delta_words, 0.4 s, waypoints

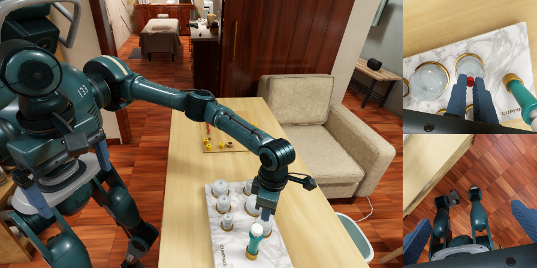R -215 306 286, 0 100 0, -48 0 -88, 110. L 179 539 400, 5 100 0, -42 2 -91, 10. Base. Camera 637, 0 57 82, 100 0 0

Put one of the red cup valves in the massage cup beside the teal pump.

R right 0 tipaway 0 L down 8 open 14 B500500500
